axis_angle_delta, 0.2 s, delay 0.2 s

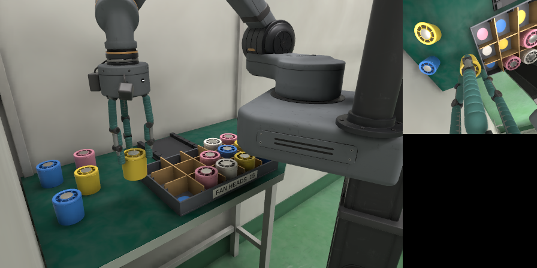R 384 217 130, 0 0 -100, -2 -100 0, 56. Base. Camera -38 618 389, 48 -80 -36, -86 -51 -1

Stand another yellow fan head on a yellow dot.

position: -4.5 -8.6 0.8; rotation: -0.27 0.96 0.02 0.5; gripper: 5.0
